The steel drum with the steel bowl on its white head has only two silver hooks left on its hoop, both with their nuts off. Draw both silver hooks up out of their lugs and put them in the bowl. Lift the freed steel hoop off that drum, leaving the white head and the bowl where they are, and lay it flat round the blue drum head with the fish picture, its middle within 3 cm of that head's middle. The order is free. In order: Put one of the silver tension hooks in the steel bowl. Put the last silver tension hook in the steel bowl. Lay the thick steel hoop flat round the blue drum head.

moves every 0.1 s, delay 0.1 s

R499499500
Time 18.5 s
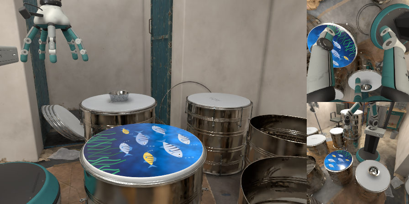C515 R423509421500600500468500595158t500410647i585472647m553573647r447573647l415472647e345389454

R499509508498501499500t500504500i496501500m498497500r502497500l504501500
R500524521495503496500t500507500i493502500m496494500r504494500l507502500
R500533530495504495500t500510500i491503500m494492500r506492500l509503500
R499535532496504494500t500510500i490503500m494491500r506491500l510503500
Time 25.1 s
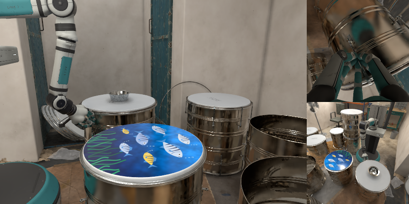C515 R414601521538564566532423556011t500485646i510496648m509511646r494509648l491496650e406460483

Rt500510495i484505490m491490493r509486490l514506488
Rt500507497i487504492m494492495r507488492l511505490
Rl510505492
Rt500507496i486504492m495492495r508488491l511505492
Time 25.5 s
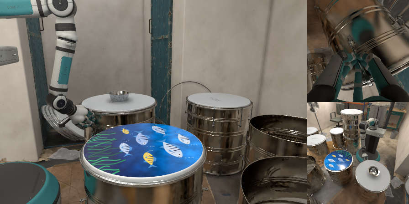C515 R414601521538565566532424556008t500486646i509497647m508510645r495508647l492496647e406460483

Ri487504492
Rt500508496i486504491m494491494r509487490l513505491
Rt500506497i488504493m496493496r507489492l511504493
R500496500r507488492
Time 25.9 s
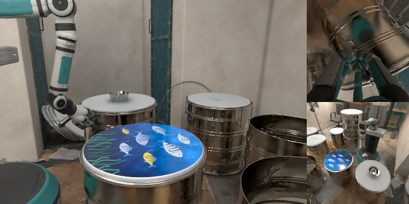C515 R414601521538565566532424556008t500486646i509497647m508510645r495508647l492497647e406460483

R500492499t500508496i486504491m494491494r508487491l513505491
R500490499t500507496i487504492m495492495r508488491l511505492
R499490499i486504491m495491494r509487491l513506491
R498490497t500508495i485506490m494492494r509486489l515506490
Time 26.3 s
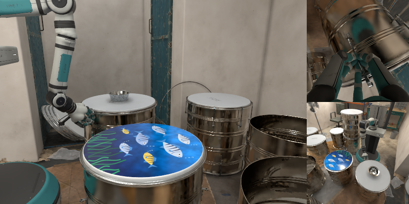C515 R414597521538565566532424556004t500489644i509496647m507507644r497507646l492496646e405456483

R497491494t500506497i484507490m494492494r508486490l515507490
R494491490
R492490486t500502500i489505493m496496497r505490494l510506493
R491484485499500501500l511504493
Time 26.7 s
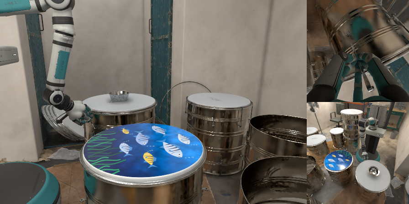C515 R412593517538564566532423556003t500489644i509496647m507508644r497507646l492497646e406453478

R492476486498500502500i489506493
R493469488498501502500i488506492m495495496l512505492
R494462490499501503500
R497456495500502504500t500503498i486507491m495494495r506490493l513505491
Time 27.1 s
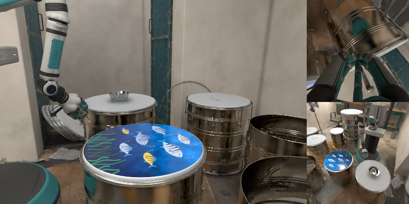C515 R409580512537567564535426557004t500489645i509496647m507508645r496507646l492497646e401437473

R500453499500503505500t500502498i487507491m495494496l513505492
R502451505501504506500t500503498i486507491m494493495r508489492l514505491
R505451509502505506500t500504498i485507490m494492494r508488491l515505490
R509453515503504506500i484507489m493491493r508487490l516506489
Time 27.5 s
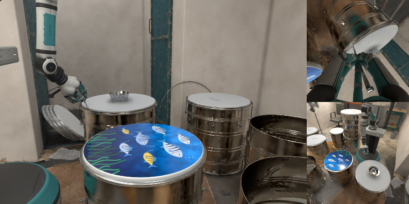C515 R410559513535570562545429554003t500489644i509496647m507508644r496506646l493497646e385413474

R514457522503504506500r509488490
R520465531502504505500
R524474537501503505500i484508489m494492494r508488491l515506490
R526484541501502506500
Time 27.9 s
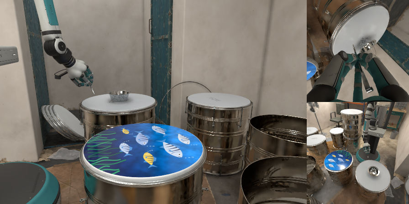C515 R418544526533571562554432549002t500489645i509496647m506508644r496505646l493496646e370401479

R528493543501503506500t500502498i486507490m495494495r507490492l513505491
R528498544500504506500t500501499i488507492m496495496r507491493l511505492
R528500543500504505500t500502498i486507490m495494495r507489492l513505491
R528501543500505504500t500503498i485508489m494492494r508488491l515506490
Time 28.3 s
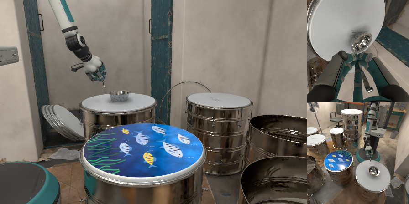C515 R431543546529574561563437546003t500489644i509496647m507508644r496506646l493496646e371405488

R527502543500507504500t500504498i484508489l515507490
R525505541500507504500m493492494
R522507537501507504500
R519508532501507503500t500503499
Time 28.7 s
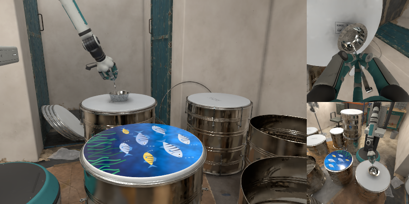C515 R442545565530576557571442540002t500489644i509496647m506508644r496506646l493497646e375413498

R516508527500506502500
R509505515500504501500
hold
R499498499t500501499i486508491m495494496r508490492l513506491
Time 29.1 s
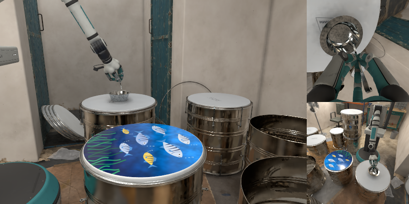C515 R447548573532577555575444535002t500489645i509497647m506508644r496506646l493497646e377418503

Rt500499500i488507492m497495497r506491494l511505493
hold
Rr506492494
Rt500505498l510505494
